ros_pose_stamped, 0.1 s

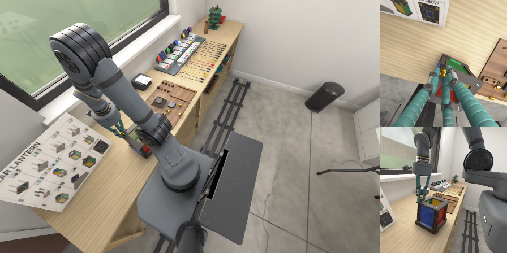R 461 -65 177, -1 2 -100, 85 -52 -2, 20. Base. Camera -31 107 838, 23 -48 -85, -90 -43 0
pose: {position: {x: 0.4606, y: -0.0649, z: 0.1765}, orientation: {x: -0.872, y: -0.489, z: 0.000, w: 0.010}}
gripper: {position: 0.0202}
base: {forward: 0.0000, left: 0.0000, turn_left: 0.000}

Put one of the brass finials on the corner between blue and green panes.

pose: {position: {x: 0.4597, y: -0.0654, z: 0.1736}, orientation: {x: -0.965, y: -0.263, z: 0.002, w: 0.010}}
gripper: {position: 0.0004}
base: {forward: 0.0000, left: -0.0002, turn_left: 0.000}
